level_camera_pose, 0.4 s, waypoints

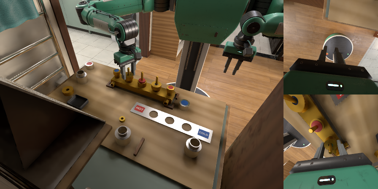R -57 475 619, -1 100 -1, -78 -2 -63, 43. L 399 442 609, 0 100 0, -90 0 43, 26. Camera 560, 1 70 72, 100 -1 0
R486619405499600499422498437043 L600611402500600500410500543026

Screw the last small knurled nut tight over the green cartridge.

R486619405499600499403499523037
